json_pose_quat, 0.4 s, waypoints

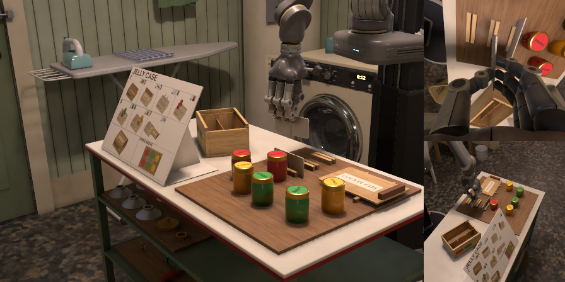R 471 235 161, 7 4 -100, 88 47 8, 0, tips 0 -12 175, 30 9 178, 0 9 178, -30 9 178. Base. Camera 1110 1615 610, -27 -91 -33, -95 29 -4
{"arm": {"position": [0.471, 0.235, 0.161], "rotation": [0.021, 0.512, 0.858, 0.036], "gripper": 0.000, "thumb": [0.000, -0.012, 0.175], "index": [0.030, 0.009, 0.178], "middle": [0.000, 0.009, 0.178], "ring": [-0.030, 0.009, 0.178]}, "base": [0.000, 0.000, 0.000]}

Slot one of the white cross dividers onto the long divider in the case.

{"arm": {"position": [0.546, 0.096, 0.184], "rotation": [0.011, 0.286, 0.958, 0.037], "thumb": [0.000, 0.005, 0.167], "index": [0.030, -0.001, 0.174], "middle": [0.000, 0.000, 0.175], "ring": [-0.030, -0.001, 0.174]}}
